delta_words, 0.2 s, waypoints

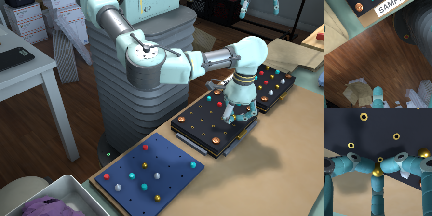R 232 567 621, 0 100 0, 69 0 72, 11, tips 0 -14 132, 11 6 132, -12 6 132. L 355 357 1015, 0 100 0, -70 0 -72, 142, tips 0 82 147, 71 -41 147, -71 -41 147. Base. Camera 661, 0 64 76, 100 -1 0

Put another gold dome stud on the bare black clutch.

R right 8 down 3 away 3 tipaway 0 close 11t500504498i493496496m507496496 L right 0 tipaway 0 B500500500
